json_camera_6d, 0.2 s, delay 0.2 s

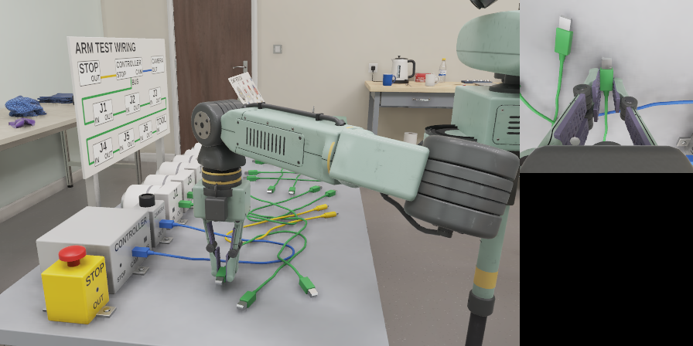R -61 158 758, 0 96 28, -98 -5 17, 15. Base. Camera 398, 0 -96 -28
{"arm": {"position": [-0.061, 0.158, 0.758], "rotation": [-0.175, 0.272, -0.946, -0.985, -0.048, 0.169], "gripper": 0.015}, "base": [0.000, 0.000, 0.000]}

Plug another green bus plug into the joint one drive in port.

{"arm": {"position": [-0.077, 0.089, 0.809], "rotation": [-0.556, 0.235, -0.797, -0.831, -0.155, 0.534], "gripper": 0.000}, "base": [0.000, 0.000, 0.000]}
